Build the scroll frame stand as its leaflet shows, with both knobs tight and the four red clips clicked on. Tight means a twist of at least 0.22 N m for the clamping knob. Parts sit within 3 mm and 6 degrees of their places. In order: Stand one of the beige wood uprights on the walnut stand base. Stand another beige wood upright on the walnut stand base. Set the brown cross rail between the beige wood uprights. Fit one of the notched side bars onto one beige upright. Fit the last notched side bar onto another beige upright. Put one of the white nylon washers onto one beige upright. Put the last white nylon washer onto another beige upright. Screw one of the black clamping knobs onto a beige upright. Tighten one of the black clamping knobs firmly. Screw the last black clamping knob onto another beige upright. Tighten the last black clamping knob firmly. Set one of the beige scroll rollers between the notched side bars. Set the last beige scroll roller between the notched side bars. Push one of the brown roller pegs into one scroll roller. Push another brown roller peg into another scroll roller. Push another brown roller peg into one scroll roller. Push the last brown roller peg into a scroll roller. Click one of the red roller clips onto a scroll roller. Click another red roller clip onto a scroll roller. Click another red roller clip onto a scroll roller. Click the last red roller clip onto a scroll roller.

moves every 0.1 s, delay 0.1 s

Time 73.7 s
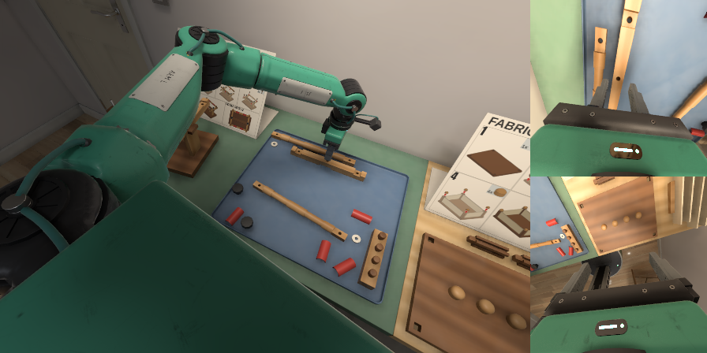C553 R624567262499600500580501440110e648533174 L554645380500600501452500412038e467559367 E537553

hold
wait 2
L498499500
hold
L498499500
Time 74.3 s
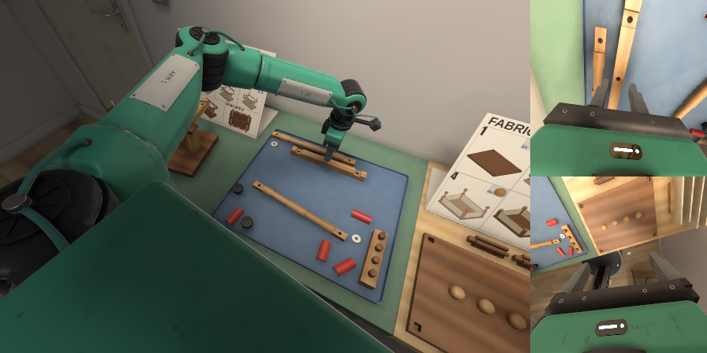C553 R625567262499600500580501440110e648533174 L554645380500600501452501412038e467559367 E537553

hold
hold
hold
L499505500
L499512500
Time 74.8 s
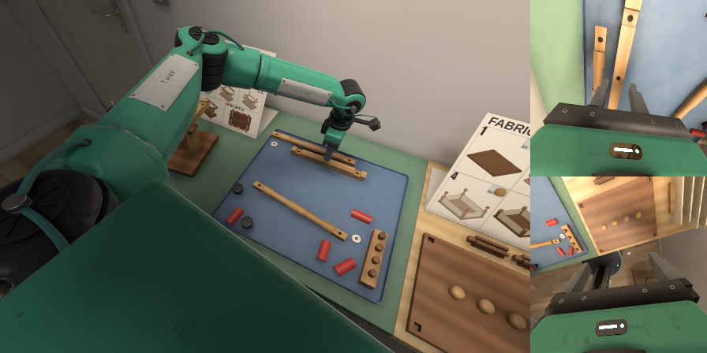C553 R625567262499600500580501440110e648533174 L554645380500600501452501412038e466559367 E537553

L499516499
L500516500499500499500
L500515500
L499514499
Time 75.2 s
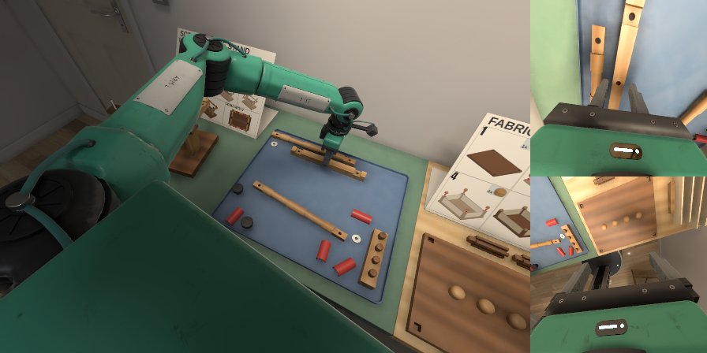C553 R625567262499600500580501440110e648533174 L554651381500600500452500412038e467563367 E537553

L499510500
L499507500
hold
hold
